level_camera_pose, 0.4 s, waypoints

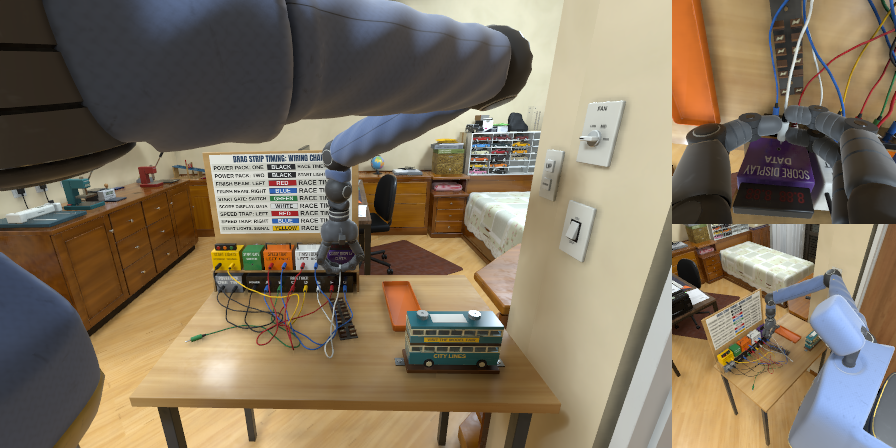R 3 445 884, 0 100 8, -100 0 -3, 3, tips 0 -14 159, 15 10 160, -15 13 161. Base. Camera 556, -1 31 95, 100 2 0
R501611471500600508400500497003t500500500i500500500m500500500 B500500500

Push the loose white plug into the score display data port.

R501612474500600508400500498000t500516490i500488493m500485492
